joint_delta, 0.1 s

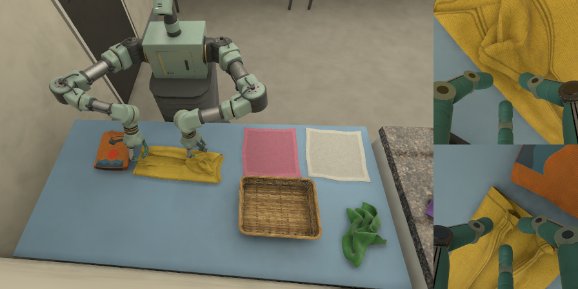R joints 100 38 -108 122 -142 93 61, 506 -172 865, 40 -6 -92, -92 0 -40, 34, tips 0 -25 146, 21 12 147, -21 12 147. L joints 100 28 -103 109 -113 95 39, 461 102 873, 0 0 -100, 98 -20 0, 35, tips 0 25 147, 22 -12 146, -22 -13 147. Torso joints 282. Base. Camera 968 315 1835, -49 -10 -87, -8 99 -7

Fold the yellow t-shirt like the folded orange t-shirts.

R503511516518546522509501t500500500i501500500m499500500 L498450507442503486454500t500500500i500500500m500500500 B500500500
